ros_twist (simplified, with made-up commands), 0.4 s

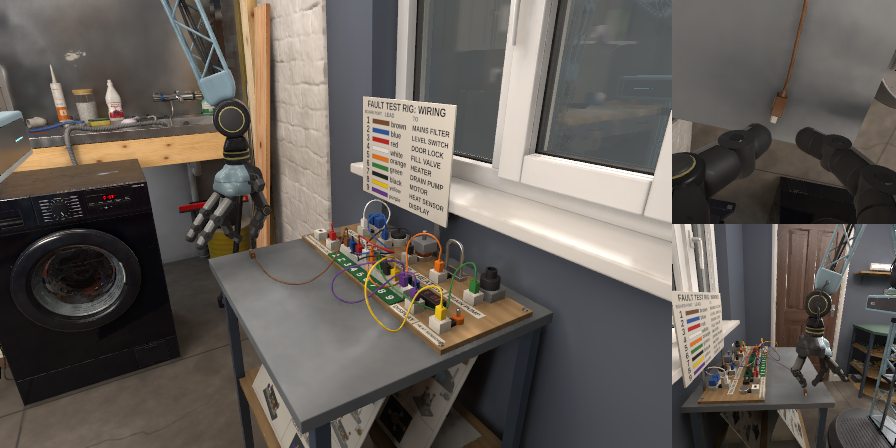R 554 240 66, 0 -1 -100, -97 -23 0, 20, tips 0 -23 176, 30 125 157, 0 20 178, -30 124 157. Base. Camera 354 -707 447, 40 84 -36, 90 -44 -2

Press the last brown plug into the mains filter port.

twist: {linear: {x: 0.012, y: -0.032, z: -0.044}, angular: {x: 0.01, y: 0.00, z: -0.51}}
gripper: {position: 0.019}
thumb: {thumb_x: 0.000, thumb_y: 0.000, thumb_z: 0.000}
index: {index_x: 0.000, index_y: 0.000, index_z: 0.000}
middle: {middle_x: 0.000, middle_y: 0.000, middle_z: 0.000}
ring: {ring_x: 0.000, ring_y: 0.000, ring_z: 0.000}
cmd_vel: {linear: {x: 0.000, y: 0.000}, angular: {z: 0.000}}
